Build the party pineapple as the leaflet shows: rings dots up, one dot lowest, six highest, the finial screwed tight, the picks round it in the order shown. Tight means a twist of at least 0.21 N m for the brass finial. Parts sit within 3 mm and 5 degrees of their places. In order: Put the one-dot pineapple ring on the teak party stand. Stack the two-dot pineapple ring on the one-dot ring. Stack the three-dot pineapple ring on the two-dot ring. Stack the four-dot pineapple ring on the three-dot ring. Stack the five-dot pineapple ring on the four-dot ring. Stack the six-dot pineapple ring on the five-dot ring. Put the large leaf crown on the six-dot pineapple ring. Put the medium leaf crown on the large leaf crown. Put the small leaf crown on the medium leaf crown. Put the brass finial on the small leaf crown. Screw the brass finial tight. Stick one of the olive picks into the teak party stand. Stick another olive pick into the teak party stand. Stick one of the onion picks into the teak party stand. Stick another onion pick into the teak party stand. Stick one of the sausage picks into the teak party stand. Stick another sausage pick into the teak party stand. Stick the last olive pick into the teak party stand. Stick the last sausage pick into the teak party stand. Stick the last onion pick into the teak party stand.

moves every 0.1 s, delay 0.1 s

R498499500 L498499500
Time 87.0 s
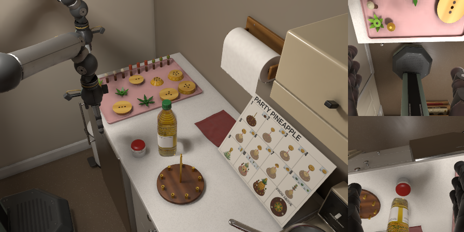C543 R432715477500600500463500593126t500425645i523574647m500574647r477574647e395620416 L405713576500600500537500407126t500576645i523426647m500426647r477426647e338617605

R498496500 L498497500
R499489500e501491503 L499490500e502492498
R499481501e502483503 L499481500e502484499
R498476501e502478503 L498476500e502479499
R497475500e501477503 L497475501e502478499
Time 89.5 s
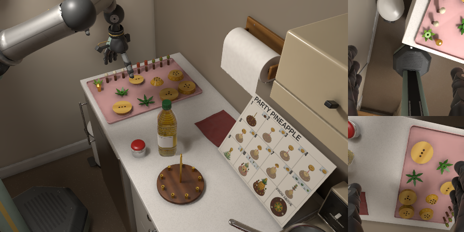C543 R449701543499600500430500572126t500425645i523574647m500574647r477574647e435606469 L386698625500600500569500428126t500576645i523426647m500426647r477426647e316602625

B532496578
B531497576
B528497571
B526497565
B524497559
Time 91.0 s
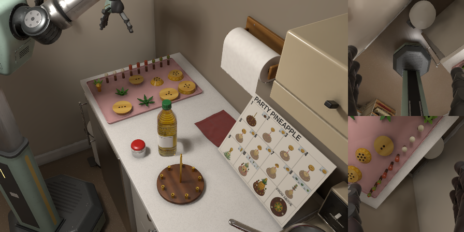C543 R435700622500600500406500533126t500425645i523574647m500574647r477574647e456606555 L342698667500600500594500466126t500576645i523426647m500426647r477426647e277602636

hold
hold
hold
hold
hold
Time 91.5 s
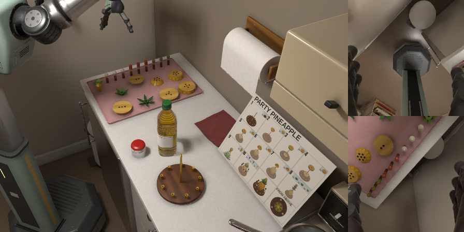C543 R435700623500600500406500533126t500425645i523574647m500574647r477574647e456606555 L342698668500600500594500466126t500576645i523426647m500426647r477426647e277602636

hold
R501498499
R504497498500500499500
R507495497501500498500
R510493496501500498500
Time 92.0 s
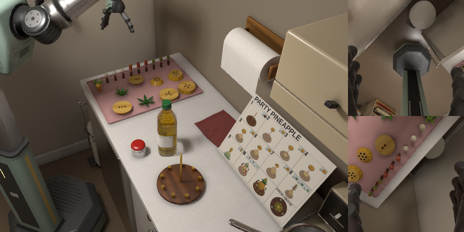C543 R436700622500600500406500533126t500425645i523574647m500574647r477574647e456606554 L342698668500600500594500466126t500576645i523426647m500426647r477426647e277602636

R513492495501500498500e498492495
R515491494501500497500e497490494
R518488494501500496500e498490492
R521487492501500496500e498491490
R523485491502500496500e499490487
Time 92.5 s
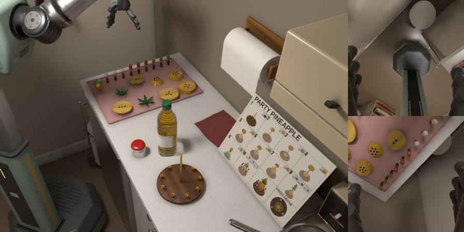C543 R445695620505600502406504533126t500425645i523574647m500574647r477574647e456602549 L342698668500600500594500466126t500576645i523426647m500426647r477426647e277602636

R524484489502500496500e499490485
R526483487502500496500e498489484
R528483484502501496500e498489482
R529482483502501495500e498489481
R529481481502501495500e497490480
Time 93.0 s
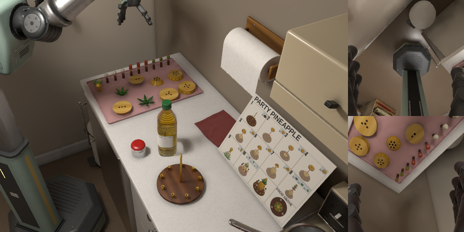C543 R460687614512599506406509534126t500425645i523574647m500574647r477574647e456596538 L342698668500600500594500466126t500576645i523426647m500426647r477426647e277602636

R530481479502501496500e497491478
R529481477502501496500e498493477
R529482474502501496500e498494476
R528483472502500497500e497495474
R528485470502500497500e497496472
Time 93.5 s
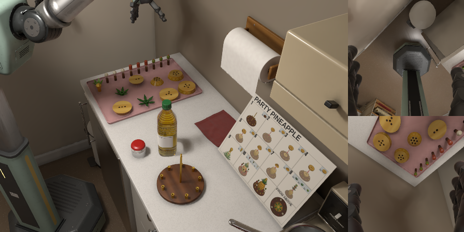C543 R477677602519598509408514535126t500425645i523574647m500574647r477574647e455592523 L343698668500600500594500466126t500576645i523426647m500426647r477426647e277602636

R526487469502501498500e497498473
R523489468502501498500e497501472
R521492468502500499500e497504471
R520494467503499500500e498506471
R518497467503499500500e499509471
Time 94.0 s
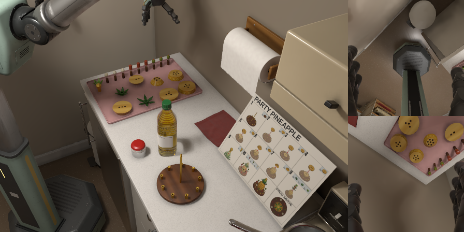C543 R491672585521597514408515536126t500425645i523574647m500574647r477574647e454593506 L342698668500600500594500466126t500576645i523426647m500426647r477426647e277603636

R515501469503499500500e499510474
R512505470503498501500
R509507473503498502500
R506509475503497502500
R504512478503496502500e501520479
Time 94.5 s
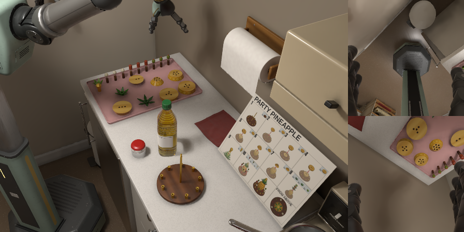C543 R499674571518596521406510534126t500425645i523574647m500574647r477574647e453600489 L343698668500600500594500466126t500576645i523426647m500426647r477426647e277602636

R501514481503495503500e503523481
R500516484504495503500e503524483
R498517488504494503500e503524485
R495518492504493503500e504525488
R494518495504492503500e504525490
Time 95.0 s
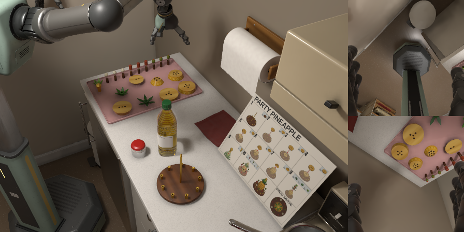C543 R500683562509595530403502524126t500425645i523574647m500574647r477574647e453612477 L343698668500600500594500466126t500576645i523426647m500426647r477426647e277603636

R492519498504492502500e504525492
R491518501504492502500e505525494
R490517504504491502500e505524495
R490516506504491502500e506523499
R489515508504491502500e506523500
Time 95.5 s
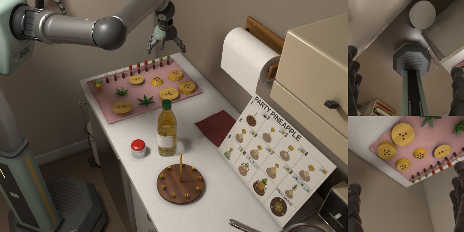C543 R496693562501593537401497510126t500425645i523574647m500574647r477574647e455625472 L343698668500600500594500466126t500576645i523426647m500426647r477426647e277602636

R488513509505491501500e505522502
R488512510504491500500e505519503
R487511511504490500500e505516503
R488509511504491500500e505516505
R488508511504491500500e505516506
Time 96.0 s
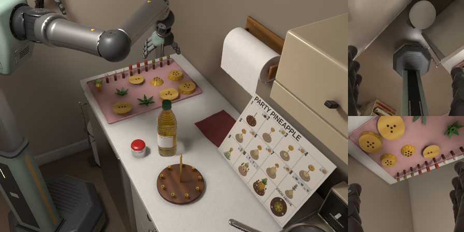C543 R490701568491589544401495490126t500425645i523574647m500574647r477574647e457635472 L343698668500600500594500466126t500576645i523426647m500426647r477426647e277603636

R489507511503492500500e506513506
R489506511503492500500e506512507
R490504511503493500500e505510508
R490503510503493499500e504509507
R491503508503494499500e503507505
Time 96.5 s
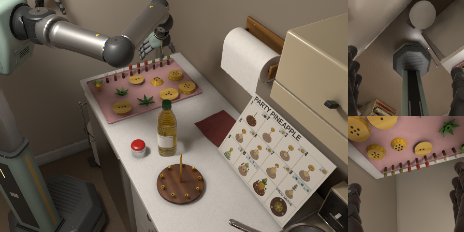C543 R485704574485587547403496476126t500425645i523574647m500574647r477574647e459642475 L343698668500600500594500466126t500576645i523426647m500426647r477426647e277603636

R492502507502494499500e505505506
R493501507502495499500e505505506
R494501506502496499500e503505505
R494500505502497499500e503504504
R495500503501497500500
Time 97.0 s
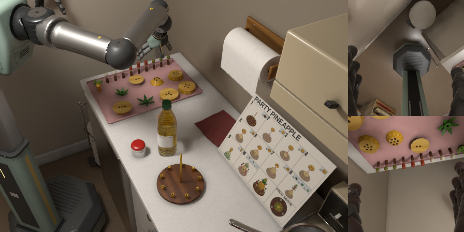C543 R482706579481585549406499466126t500425645i523574647m500574647r477574647e461646477 L343698668500600500594500466126t500576645i523426647m500426647r477426647e277603636

R496499502501498500500
R497500501
R498499500500499499500
hold
R499499499500500500500
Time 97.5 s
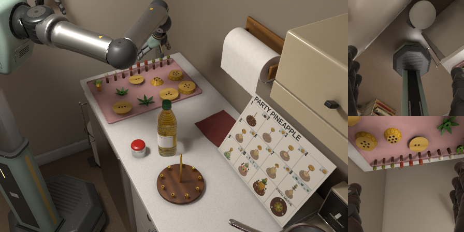C543 R481706580480585549407500463126t500425645i523574647m500574647r477574647e461646478 L343698668500600500594500466126t500576645i523426647m500426647r477426647e277602637

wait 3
R498498499
R497497499
hold
R497498499
hold
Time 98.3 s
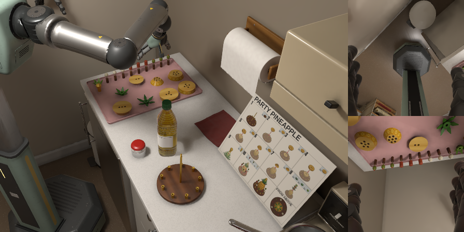C543 R480706580480585549407500463126t500425645i523574647m500574647r477574647e461646478 L343698668500600500594500466126t500576645i523426647m500426647r477426647e277602637

hold
hold
Ri500505498r500505498
Ri500514493r500514493
Ri500523487r500523487
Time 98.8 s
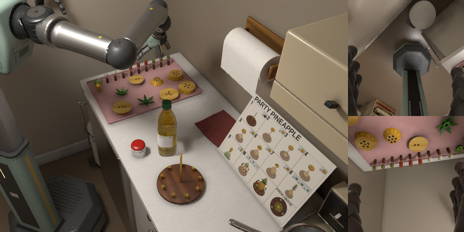C543 R480706580480585549407500463126t500425645i523575646m500574647r477575646e461646478 L343698668500600500594500466126t500576645i523426647m500426647r477426647e277602637

hold
Ri500513491r500513491
Ri500509493r500509493
hold
hold
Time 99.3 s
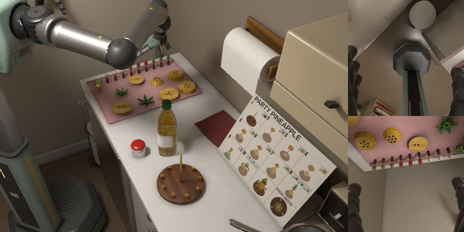C543 R480706580480585549407500463126t500424645i523599632m500574647r477599632e461646478 L343698668500600500594500466126t500576645i523426647m500426647r477426647e277602637

R493508505500501500500t500502500m500499500
R487518512499502500500t500505500m500495500
R482527519498502500500t500508500m500492500
R478533524498503500500t500510500m500490500
R475537526498503500500t500510500m500490500
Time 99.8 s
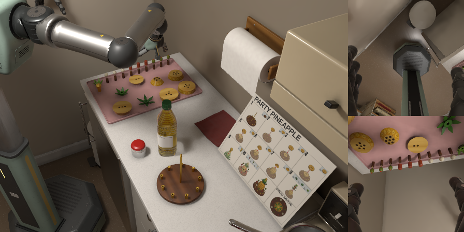C543 R476713585481586548406499465121t500429645i523603629m500568647r477603629e463646480 L342698668500600500594500466126t500576645i523426647m500426647r477426647e277602637

R475538526499503500500t500509500m500496500e511502525
R475538526499503500500m500496499
R475538526498504501500t500502500m500500499
R475537527498504501500t500501501i500499501m500489501r500499501
R476538526499503500500t500497499i500499500m500499500r500499500
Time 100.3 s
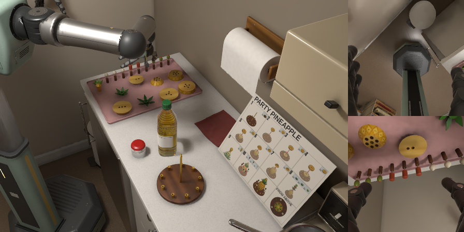C543 R463735600483587546404497471101t500440646i523603629m500559646r477603629e469646495 L343698668500600500594500466126t500576645i523426647m500426647r477426647e277602636

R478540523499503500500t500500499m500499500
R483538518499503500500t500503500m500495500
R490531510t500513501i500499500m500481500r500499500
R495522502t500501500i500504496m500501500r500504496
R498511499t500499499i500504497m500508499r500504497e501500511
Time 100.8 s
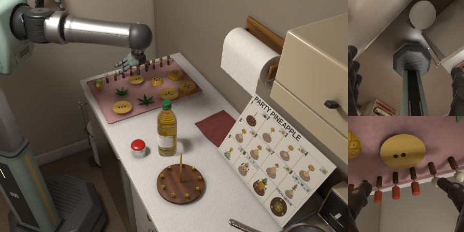C543 R454755611484588544403495475088t500443646i523597634m500549647r477597634e472651514 L343698668500600500594500466126t500576645i523426647m500426647r477426647e277602636

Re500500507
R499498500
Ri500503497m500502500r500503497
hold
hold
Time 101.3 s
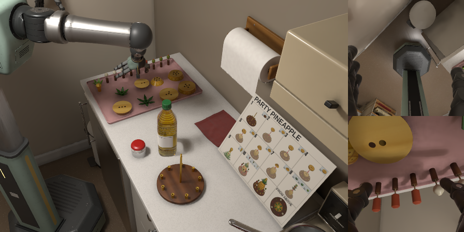C543 R453758611484588545403495475097t500442645i523601631m500556646r477601631e472651516 L342698668500600500594500466126t500576645i523426647m500426647r477426647e277602637

hold
hold
R503495494500507500500
R508492488500516500500
R513489482500524500500
